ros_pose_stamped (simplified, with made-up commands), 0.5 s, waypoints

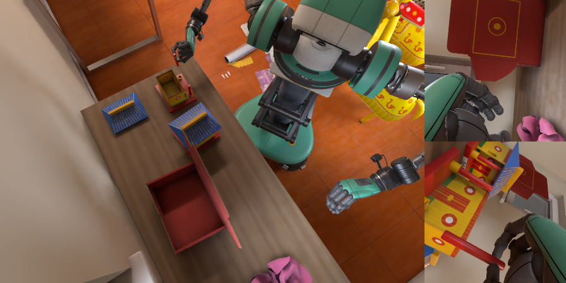R 250 -532 152, 84 -52 -15, 54 84 4, 1, tips 19 35 106, 20 56 108, 7 45 63, -10 43 56, -22 42 51. L 549 275 238, 71 1 -71, -25 94 -24, 21, tips 15 -29 124, 21 -65 126, 4 -65 125, -13 -65 122, -28 -67 109. Base. Camera 832 -30 1135, -30 -16 -94, -47 88 0
right_pose: {position: {x: 0.2505, y: -0.5320, z: 0.1517}, orientation: {x: 0.223, y: 0.725, z: -0.168, w: 0.630}}
right_gripper: {position: 0.0005}
right_thumb: {thumb_x: 0.0190, thumb_y: 0.0347, thumb_z: 0.1061}
right_index: {index_x: 0.0200, index_y: 0.0556, index_z: 0.1077}
right_middle: {middle_x: 0.0065, middle_y: 0.0447, middle_z: 0.0632}
right_ring: {ring_x: -0.0100, ring_y: 0.0430, ring_z: 0.0561}
right_little: {little_x: -0.0219, little_y: 0.0422, little_z: 0.0506}
left_pose: {position: {x: 0.5490, y: 0.2747, z: 0.2377}, orientation: {x: -0.162, y: 0.909, z: -0.062, w: 0.378}}
left_gripper: {position: 0.0213}
left_thumb: {thumb_x: 0.0151, thumb_y: -0.0285, thumb_z: 0.1244}
left_index: {index_x: 0.0208, index_y: -0.0650, index_z: 0.1256}
left_middle: {middle_x: 0.0044, middle_y: -0.0647, middle_z: 0.1254}
left_ring: {ring_x: -0.0127, ring_y: -0.0650, ring_z: 0.1215}
left_little: {little_x: -0.0281, little_y: -0.0672, little_z: 0.1093}
base: {forward: 0.0000, left: 0.0000, turn_left: 0.000}

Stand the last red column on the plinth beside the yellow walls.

right_pose: {position: {x: 0.2629, y: -0.5071, z: 0.1295}, orientation: {x: 0.170, y: 0.726, z: -0.156, w: 0.648}}
right_gripper: {position: 0.0001}
right_thumb: {thumb_x: 0.0205, thumb_y: 0.0439, thumb_z: 0.1019}
right_index: {index_x: 0.0206, index_y: 0.0472, index_z: 0.1032}
right_middle: {middle_x: 0.0065, middle_y: 0.0448, middle_z: 0.0631}
right_ring: {ring_x: -0.0101, ring_y: 0.0432, ring_z: 0.0561}
right_little: {little_x: -0.0215, little_y: 0.0422, little_z: 0.0505}
left_pose: {position: {x: 0.5492, y: 0.2743, z: 0.2382}, orientation: {x: -0.162, y: 0.909, z: -0.062, w: 0.378}}
left_gripper: {position: 0.0207}
left_thumb: {thumb_x: 0.0152, thumb_y: -0.0282, thumb_z: 0.1244}
left_ring: {ring_x: -0.0127, ring_y: -0.0645, ring_z: 0.1216}
left_little: {little_x: -0.0281, little_y: -0.0674, little_z: 0.1093}
base: {forward: 0.0002, left: 0.0000, turn_left: 0.000}
